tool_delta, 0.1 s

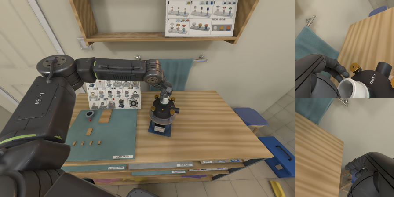R 478 234 146, 0 100 0, 31 0 95, 81, tips 13 -10 103, 18 89 104, 3 90 105, -11 90 102, -24 88 86. L 92 346 397, 0 100 0, -69 0 -73, 48, tips 13 -9 104, 20 -70 105, 5 -69 105, -9 -34 54, -18 -32 49. Base. Head 18 42. Camera 616, 0 67 74, 100 0 0

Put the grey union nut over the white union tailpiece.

R500500500500500500500 L500500493500500500501t500500500i500500500m500500500r500500501l500500501
